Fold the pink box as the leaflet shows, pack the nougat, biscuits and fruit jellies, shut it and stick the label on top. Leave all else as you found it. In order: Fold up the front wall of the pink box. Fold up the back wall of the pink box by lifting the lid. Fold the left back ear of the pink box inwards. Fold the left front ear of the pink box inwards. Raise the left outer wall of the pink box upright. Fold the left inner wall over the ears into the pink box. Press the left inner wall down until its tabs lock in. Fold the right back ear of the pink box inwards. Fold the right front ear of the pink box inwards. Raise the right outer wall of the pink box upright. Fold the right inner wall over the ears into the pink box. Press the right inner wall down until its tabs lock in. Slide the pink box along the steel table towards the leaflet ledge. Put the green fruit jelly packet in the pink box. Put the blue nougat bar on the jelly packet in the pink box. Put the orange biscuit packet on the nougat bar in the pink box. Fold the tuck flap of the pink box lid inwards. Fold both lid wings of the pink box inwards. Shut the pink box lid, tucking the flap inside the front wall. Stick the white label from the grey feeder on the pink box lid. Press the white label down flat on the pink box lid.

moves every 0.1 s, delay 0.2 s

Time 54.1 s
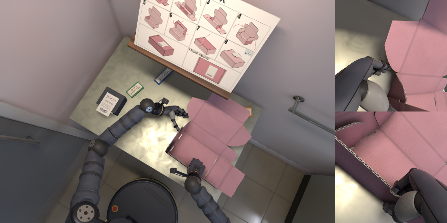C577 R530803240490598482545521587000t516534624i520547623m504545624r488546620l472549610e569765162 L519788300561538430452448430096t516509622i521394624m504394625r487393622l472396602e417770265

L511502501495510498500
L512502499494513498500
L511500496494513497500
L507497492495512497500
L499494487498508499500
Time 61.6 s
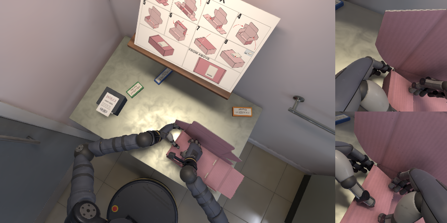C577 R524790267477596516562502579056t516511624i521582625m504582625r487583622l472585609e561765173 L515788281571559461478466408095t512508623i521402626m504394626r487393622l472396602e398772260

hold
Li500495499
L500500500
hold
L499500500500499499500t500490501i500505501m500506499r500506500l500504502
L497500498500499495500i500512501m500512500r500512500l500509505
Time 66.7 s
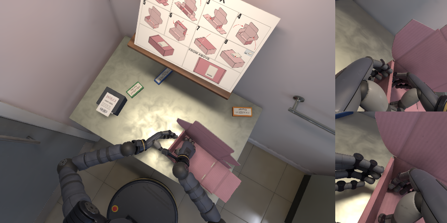C577 R517799270478596516565502576056t515511624i521582626m504582625r487583622l472585609e554769177 L506784271589519459464477410078t514500624i521407625m505406625r487406622l473407608e377773247

R490501507500503500500 L504502497
R489501508i502501499 L507501493
R487502508i502500499 L509501492m499501501
R488502508t503499500e494496508 L509501492
R489501506t504499501e496497506 L509501491m499503502
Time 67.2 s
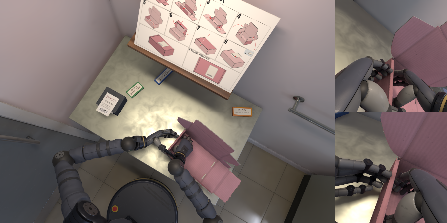C577 R513799273479596517570502572056t512512624i518584625m504582625r487583622l472585609e549769181 L506784271588518455459477412080t515500624i521405625m505403624r487406622l473407608e377770250

Rt506498501i505497501 Lm499505502
Rt508498501
Ri507495502 L508502491498504499500i500504501m499507502
Rt510497500 Lm499507503
Rt511497500i508494501 Lm499508503
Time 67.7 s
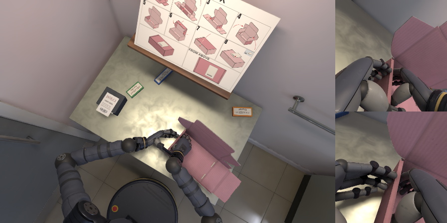C577 R513799274480597517571502571056t510513624i516585625m504582625r487583622l472585609e549768182 L507784271588518457461477411081t515500624i521404625m504402624r487406622l473406608e378772248

Rt511496500 Li500505501m499509503
Rt511496500i508494500 L507504490m499509503
R490501503t511497501i508494501 L507507490m499509503
R490501503t512497501i508493501 L507511491m499510502
R490501502i508493501 L507514491i499503500
R491501502t511497500i508493500 L506516492
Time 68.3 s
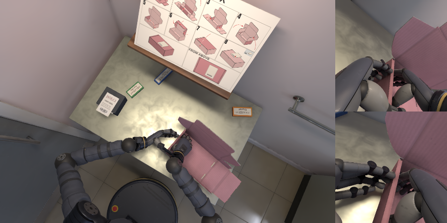C577 R514799274481597517571501570056t514512624i519584626m504582625r487583622l472585609e549768182 L506785272589518457461478410079t515500624i522407626m505404626r487406622l473406607e378772248

R492501502t505500500i504498500 L505515492i498503500m497509501
R492501501t501507500i501497500m500498500 L504513493
R492501501t500513499i500495500m500497500 L503514494t495499500
R495501501 L503513495t491498501i499501500
R497501500t501505499 L502512495
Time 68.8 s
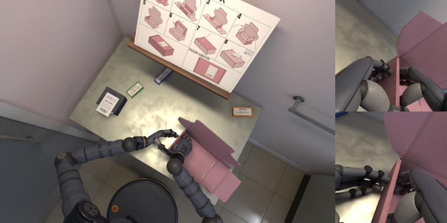C577 R513800273480596518570502571052t514516625i519586626m504581625r487583622l472585609e550769181 L506790273588516456460477411080t525503624i521408626m504407626r487406622l473406607e378770250

R498501499t501498500m500501500 L502513495t486495501
R499500499t501495501i502495500 L501513495t482492501i501498500
R500500500t500494501 L501513495t479491501m499504500
Ri501498500m500501500 Lt477489501i501498500m499503500
Rt500496500 L501512495t475488500m499502500
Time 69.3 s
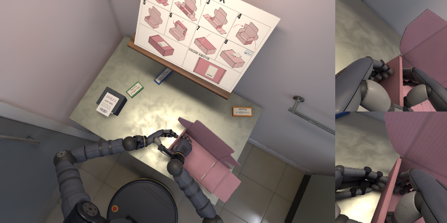C577 R513800273479596517569502572049t515518624i520582626m504581625r487583622l472585609e551769180 L506792273588516455459476412082t529506624i521407626m503410626r487406622l473406607e378768252

Rt500495500i501500500m500502500 Lt473487500m499501500
R500500501m500501500 Lt471486499m499500500
Lt470486499m500499500
Ri501499499 L501511496t469485499
R500501502500500500500 L501509496m501499500
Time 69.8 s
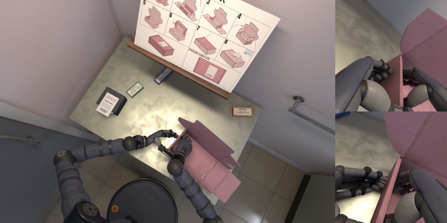C577 R513799272479596517569502572056t515512625i520583626m504582625r487583622l472585609e551769180 L506792273588516454459475412081t529504623i521407626m503409625r487406622l473406607e378768252

L500505497502501501500t469485499
R501501501i502499500 L500500497503500501500t471486499
R503500500 L499495498503499500500t471486498m501500501
R505499498 L497491499503498501500t474487497
R506499496 L497489500504497501500m501500500
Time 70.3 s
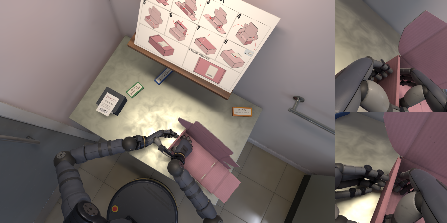C577 R514799272479596517569502572055t515511625i522582625m504582625r487583622l472585609e551769180 L506788272588517456461474412076t515498625i521406625m503407625r487406622l473406607e377771249

R506499495i499500501 L498491500503497501500t486493497
R505500496 L498493501502498501500t491497498
R503500499 L498497501502499500500t499501500
Lt504504501
R500500500 L500500500t508506501
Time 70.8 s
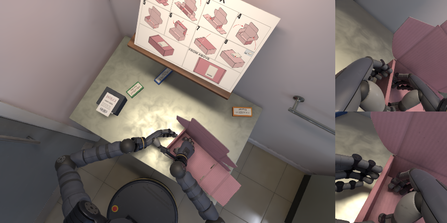C577 R516799270479596517569502572055t515511625i521582626m504582625r487583622l472585609e553770178 L505784272589521460465476409068t496490622i521406625m504407625r487406622l473406607e377774245

Lt512507502
L500499500t513509501i500498500m500497500r500497500l499497499
L499497500t511508501
L499495500i500498500
L499494500
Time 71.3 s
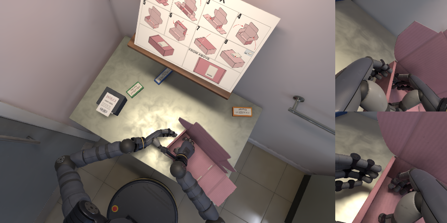C577 R516799271479596517569502572055t515511625i521582626m504582625r487583622l472585609e553769178 L504783273589521460465477409081t512500624i521405626m504405625r487404622l472404606e377774245

L499494500
hold
hold
R501490499500501500500t500501500i500498500m500498500r500498500l500497500 L497492499t500499500i500501500m500501500r500502500l500501501
R502479497500502499500t500505500i500495500m500495500r500495500l500494500 L496484499501501501500t500490500i500510500m500510500r500510500l501509503
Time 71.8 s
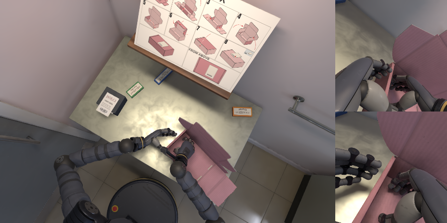C577 R516799271479596517569502572055t515511625i521582626m504582625r487583622l472585609e553770178 L504781273589521460465477409084t515503624i521404625m504404625r487403622l472403606e376774246

R503465495500502498500m500495500e506484508 L497480497504503504500t500489500i500512500m500512500r500512500l501510503
R506457491500502498500m500496500r500496500e509481507 L500480494506506507500t500489500i500511500m500512500r500512500l500509502
R514462482502502500500t500504499i500497499e516488494 L503486492509508510500t500490500i500511500m500512500r500512500l500512501
R520474471504500503500t501510499i500494499m500497500e524499477 L506491491510509511500t500490500i500512500m500512500r500512500l500512500
R526485461505498506500t500501500i500500499m500499500e531507459 L508492490511509512500t500490500i500512500m500512500r500512500l500511500
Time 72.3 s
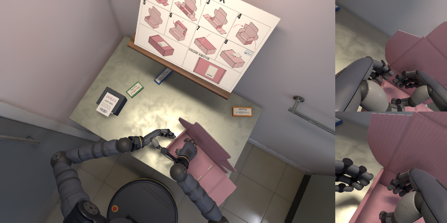C577 R520781266481596519572500570045t515517625i521576626m504577625r487577622l472579609e558763179 L503773270583533456460481410057t515490625i521418626m504418626r487418622l473416609e376766252

R530492454506497508500i500502500m500501500 L508492489511510512500t500491500i500506500m500506500r500505500l500504500
R531496452507496508500m500501500 L507494489511510512500t500491500i500506500m500506500r500505500l500504500
R532498454507495508500m500501500 L506497490511510512500t500496499i500504499m500502499l500503500
R536500458507494508500t500499500 L506499490511510512500t500498500i500503500m500502500l500502500
R540503462506494509500e520491422 L505501490511509511500t501496499i500503499m500502499l500502500
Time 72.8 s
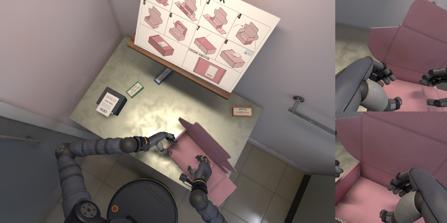C577 R535776242468590530567500574043t515518624i521576625m504576625r487577622l472579609e574768148 L506770265564560452447489416031t515477625i521431625m504431625r487430622l473427609e384761261

R544506466506493509500 L505503490511509511500t501487497i500506499m500504499
R546508469506492509500 L505503489511510512500t500497500i500501500m500501500
R546511473506491509500 L505503490511510512500t500493499i500503500m500502500
R545512478507490509500 L505503490511509512500t499506502i500496501m500498501
R542515487507489509500 L505504489511509512500
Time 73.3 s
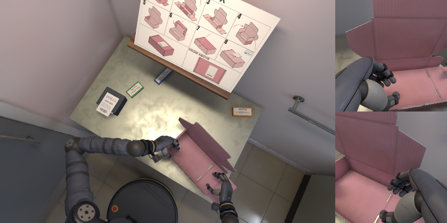C577 R558779224449579533556501583044t515518624i521576625m504576625r487577622l472579609e580759109 L508773259540581458434493425021t515470623i521435625m504433625r487431622l473429609e396759267

R539518495506487508500 L505504489511510512500
R534519499506487508500 L505505490511510512500
R527516500506488507500 L505506489511509512500
R517511500504491505500 L505507488511509512500
R508505500502495502500 L505507488511509511500
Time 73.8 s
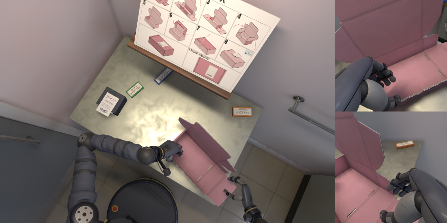C577 R577788220431566529536498593044t515518624i521576625m504576625r487577622l472579609e578761108 L510776254514595472424492436027t515474625i521432625m504432625r487431622l473429609e411757272

R502502500 L505507489511509511500
L504506489510509511500
R499500500500500500500 L503505491508507509500
L502504494505505506500
L501502497503503503500
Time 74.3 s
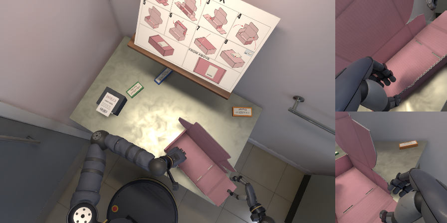C577 R579789220428564527532496595044t515518624i521576625m504576625r487577622l472579609e578763110 L511779248491599490416487447027t515474625i521432625m504432625r487431622l473429609e426755273

hold
hold
hold
R504504506 L500506500t500494500i500505500m500505500r500505500l500505500
R507509514 L500514500
R504513523 L499523500t500494500i500506500m500505500r500505500l500505500e492507498
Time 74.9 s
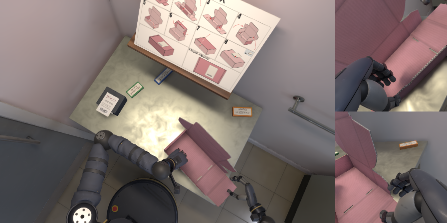C577 R579789220428564527532496595044t515518624i521576625m504576625r487577622l472579609e578764111 L511780248488599493415486449027t515474625i521432625m504432625r487431622l473429609e427755273

R500515528 L499528501t500494500i500506500m500505500r500505500l500506500
R496512523 L499529500t500495500i500506500m500505500r500505500l500506500
R493507514 L500526500t500495500i500506500m500505500r500505500l500506500
R495502506 L500522500t500494500i500506500m500505500r500506500l500506500
L500518500t500499500i500506500m500505500r500506500l500506500
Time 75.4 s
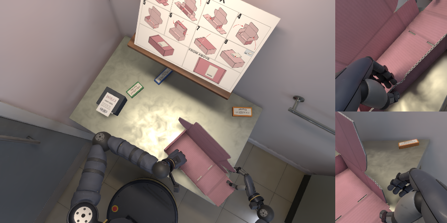C577 R580796232428564527532497595044t515518624i521576625m504576625r487577622l472579609e577768123 L511794248488599493415486449010t515466625i521441626m504440626r487439622l472439609e423760271

R500500500 L500512500i500506500m500505500r500506500l500506500
L500508500499500500500i500501499m500506499r500505500
L500509499499500501500t501488497i500505498m500501499r500505500l500504500
L499510500499500502500t502479493i499508496m500501498
L500509500t503473489i499512495m500502498
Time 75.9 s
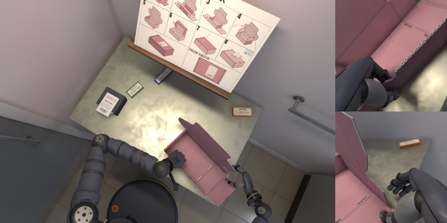C577 R579796233428564527532496595044t515518624i521576625m504576625r487577622l472579609e576769123 L511801248488599492415486449002t515465625i521447626m504448625r487448622l472447610e422763269

L500511500
L499511500r500501500
L499511500499500502500i499511495
hold
hold
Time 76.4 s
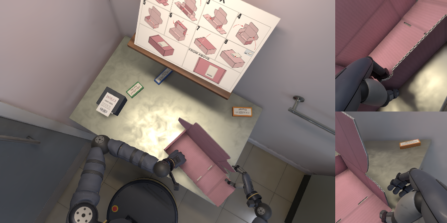C577 R579796232428564527532496595044t515518624i521576625m504576625r487577622l472579609e576769123 L511802248488599492415486449000t515462625i521448625m504450623r487451622l472449610e422764269

hold
hold
R501501502
R502501503
hold
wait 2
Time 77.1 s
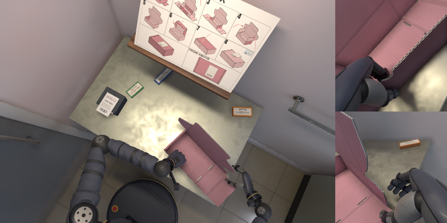C577 R579796233428564527532496595044t515518624i521576625m504576625r487577622l472579609e576769124 L511802248487599492416485449000t515462625i521448625m504450623r487451622l472449610e422764269

R494502497499503500500
R486502492498506499500
R479502487497511499500
R475501485497515499500
R470501487497516498500
R467501492497515498500i500499500
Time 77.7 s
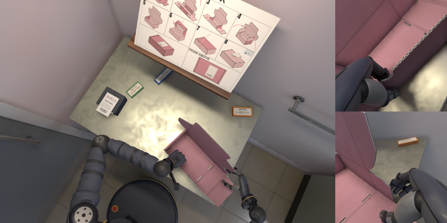C577 R572797229433566534544499590044t515518624i521577625m504576625r487577622l472579609e576766111 L511802248487599492416485449000t515462625i521448625m504450623r487451622l472449610e422764269

R466502500498513497500i500498500
R467503506498512494500e483527503
R471503512498511491500e475540514
R474504518497511488500i500498500
R478505523498509485500
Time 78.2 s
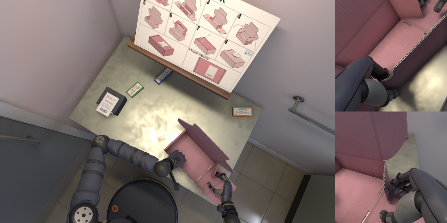C577 R555797227450573546565497576044t515518624i521577625m504576625r487577622l472579609e570774108 L511802248487599492416485449000t515462625i521448625m504450623r487451622l472449610e422764269

R484506527499507484500
R490506529500504485500
R496505529501502486500
R500505524501502489500
R502503517501501494500i500501500
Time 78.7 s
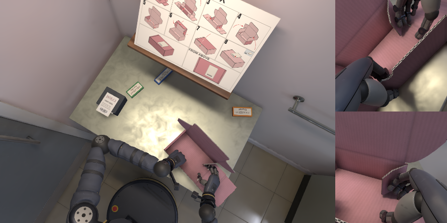C577 R546800240477583551571479567043t515518624i521575625m504576625r487577622l472579609e559788125 L511802248487599492416485449000t515462625i521448625m504450623r487451622l472449610e422764269

R502502504500500500500
R502500486499499507500i500501500
R505497474499498513500e515487471
R510495471499498517500
R516495472499498518500
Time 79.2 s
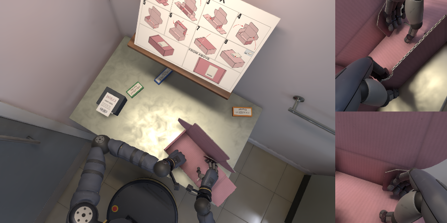C577 R546800241478583551572478566043t515518624i521576625m504576625r487577622l472579609e560787122 L511802248488599492416485449000t515462625i521448625m504450623r487451622l472449610e422764269

R523495473500498517500
R527494471502499515500
R526493467502500510500
R518494464502500505500
R507495463501500503500
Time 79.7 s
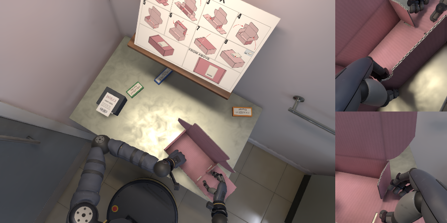C577 R556796224454572552573498568043t515518624i521576625m504576625r487577622l472579609e569772101 L511802248487599492416485449000t515462625i521448625m504450623r487451622l472449610e422764269

R494499468
R479503479
R476506495499500501500
R486508513496500502500
R500508527494503502500
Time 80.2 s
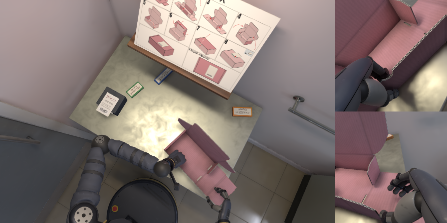C577 R553794208451570552573500568043t515518624i521576625m504576625r487577622l472579609e567764086 L511802248487599492416485449000t515462625i521448625m504450623r487451622l472449610e422764269

R513504534495507502500e501525538
R516501536497511501500
R508500538499514500500
R494500537500514500500
R480500534500510500500t501503500
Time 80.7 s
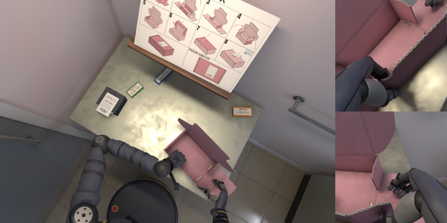C577 R555796223456572554581507558046t514515625i521576625m504576625r487577622l472579609e564779107 L511802248487599492416485449000t515462625i521448625m504450623r487451622l472449610e422764269

R472501527499504500500
R470502518496497502500t502502500
R472503510493493503500
R478503505493492503500e505497517
R488502502496495502500t501499500
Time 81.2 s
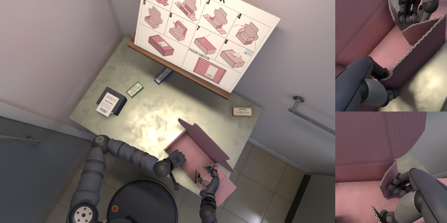C577 R543796237459573554585510551042t515519624i521576625m504576625r487577622l472579609e557789125 L511802248487599492416485449000t515462625i521448625m504450623r487451622l472449610e422764269

R502500500501500498500t501498500
R512497499506504495500
R520496498509506493500t500497500
R527497494509506494500
R531499486505504497500
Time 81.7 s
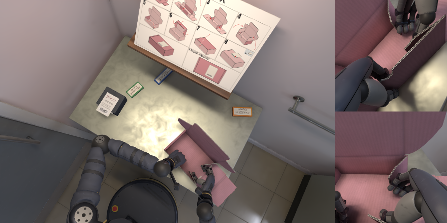C577 R542796237460574554585507553042t516519624i521575625m504576625r487577622l472579609e558789123 L511802248487599492416485449000t515462625i521448625m504450623r487451622l472449610e422764269

R530500480
R523501480t499500500
R514501485500500500500e508487479
R506501494
hold
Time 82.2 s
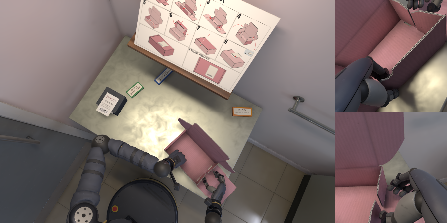C577 R556795228466572561587500549044t515517624i521576625m504576625r487577622l472579609e562783109 L511802248487599492416485449000t515462625i521448625m504450623r487451622l472449610e422764269

hold
R501501501
hold
hold
R501502500
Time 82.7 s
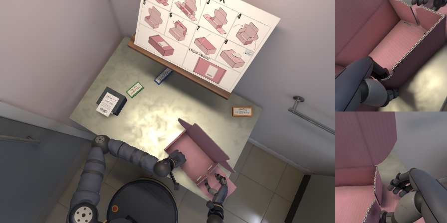C577 R556795227466572561587500549044t515517624i521576625m504576625r487577622l472579609e562782108 L511802248487599492416485449000t515462625i521448625m504450623r487451622l472449610e422764269

hold
hold
hold
R503499497502501499500t500493500i500508500m500508500r500508500l500508500
R504497490505503497500t500484500i500516500m500516500r500516500l501512500
R506494483509505495500t500477500i500523500m500523500r500518500l501517497
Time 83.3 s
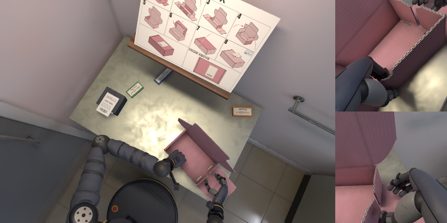C577 R557795226467571562588499548046t515516624i521577625m504578625r487578622l472581609e562782107 L511802248487599492416485449000t515462625i521448625m504450623r487451622l472449610e422764269

R507491477512506493500t500477499i500520500m500523500r500523500l501516494
R508490474513506492500l500512494
R508490474513506492500i500507498l499508496
R508490475514507493500i500503499
R509490475514507493500 L499509500
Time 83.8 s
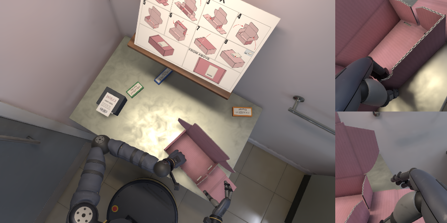C577 R561789214483560578591478536096t515489623i521603625m504606626r487606622l472603603e551782088 L511802248487599492416485449000t515462625i521448625m504450623r487451622l472449610e422764269

R511492475512506493500 L499505500
R515495475511505493500e458503478 L499500500
R524500476508504495500e472497481 L501493501497501504500
R532505477504502497500e487492485 L503485503493501507500t502477491i499513495m500503499
R534510480 L506481504491500510500
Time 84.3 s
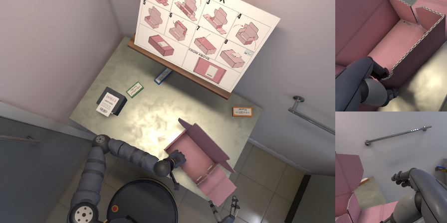C577 R569784200499543590589460520096t515488623i521606624m504606626r487607622l472605602e530783074 L511801248484598490416481449000t515460624i521446625m504448624r487451622l472449610e423763270

R532516485 L506482505489500512500
R525521493500500499500 L506483505489500512500i499515494m501504498
R516524500 L505484505489500511500
R509520503500500499500 L504488503492501508500
R505514503 L502492502495501505500
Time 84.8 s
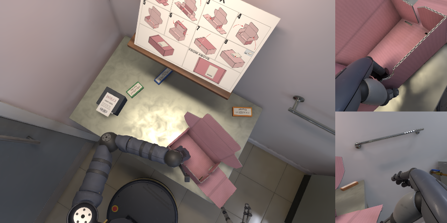C577 R584793194499542591589458520096t515488623i521606624m504606626r487607622l472605602e528783074 L513791250465589471423455455000t516460625i523447626m505449624r487451622l472449610e435756271

R502508502 L501496501497500503500
L500499500
hold
hold
hold
hold
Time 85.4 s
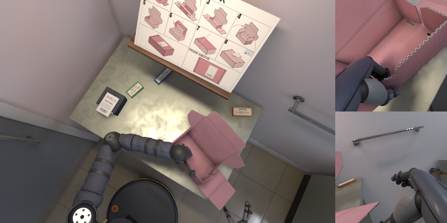C577 R585797195499542591588457520096t515488623i521606624m504606626r487607622l472605602e527785076 L514789250461586467425449458000t517461625i523447626m505449624r487451622l472449610e438755271

R499499499
L500501500
hold
L500501500
R500500500
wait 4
